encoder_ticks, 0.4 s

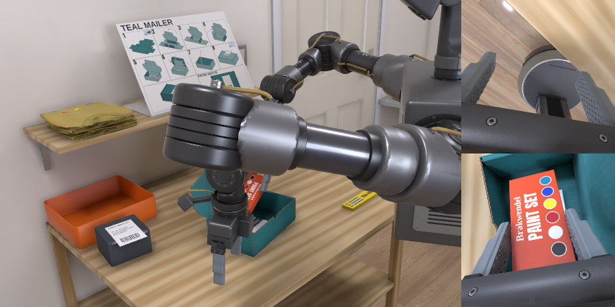R joints 103 44 -116 115 -41 3 -93, 509 -174 144, 14 48 -86, 96 -28 0, 59. L joints 115 36 -116 129 -69 4 0, 440 244 176, 8 0 -100, 0 -100 0, 91. Torso joints 731. Camera 161 957 714, 32 -87 -37, -95 -32 -6
3216,2551,729,3361,1586,2084,985,59,3353,2460,727,3518,1261,2091,2049,91,731

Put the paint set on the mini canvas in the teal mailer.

3115,2539,714,3315,1639,2031,914,49,3353,2461,727,3520,1261,2091,2050,91,731
